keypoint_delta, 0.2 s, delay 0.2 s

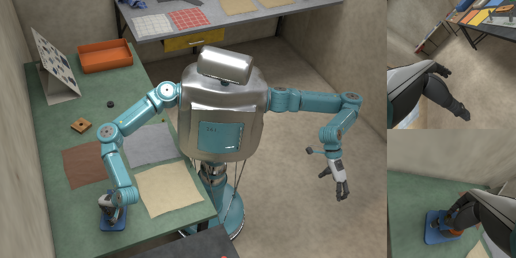R -303 1392 804, 0 100 -1, -85 0 53, 1, tips 13 37 124, 18 59 125, 6 45 68. L 585 1229 845, 0 100 0, -44 0 90, 96, tips 15 12 123, 21 -106 124, 4 -106 125. Base. Camera 1512, 2 73 68, 100 -3 0

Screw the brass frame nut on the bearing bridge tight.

R500500500505499497496499502t505495500i498505500m500500501 L500500500 B500500500
